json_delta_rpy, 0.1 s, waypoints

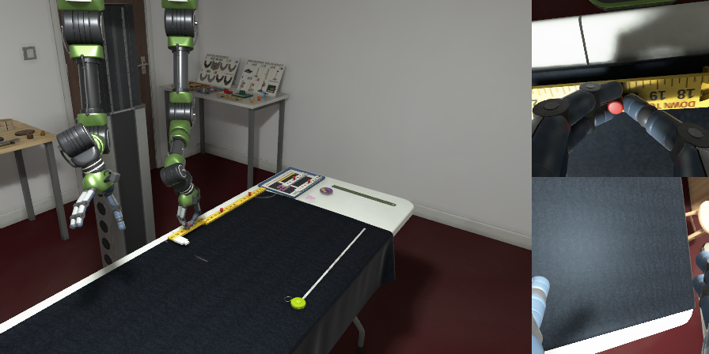R 520 -533 309, 47 -40 -79, 0 -89 46, 126, tips 0 -75 146, 12 74 147, -12 74 147. L 372 -60 47, -1 -5 -100, 18 98 -5, 2, tips 0 10 145, 12 -7 146, -12 -11 147. Base. Camera 1460 -1109 903, -52 75 -40, 81 58 3

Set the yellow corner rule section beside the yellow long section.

{"right": {"position": {"x": 0.0, "y": 1.2, "z": 0.6}, "rotation": {"roll": 0.0, "pitch": 0.0, "yaw": 0.2}, "index": {"index_x": 0.0, "index_y": -0.1, "index_z": 0.0}}, "left": {"position": {"x": -2.7, "y": -2.3, "z": -1.8}, "rotation": {"roll": 0.3, "pitch": -0.4, "yaw": 0.4}, "grip": 0.00, "thumb": {"thumb_x": 0.0, "thumb_y": -6.6, "thumb_z": -2.7}, "index": {"index_x": 0.0, "index_y": 1.8, "index_z": -1.1}, "middle": {"middle_x": 0.0, "middle_y": 8.8, "middle_z": -3.7}}, "base": {"forward": -0.1, "left": 0.3, "turn_left": 0.0}}
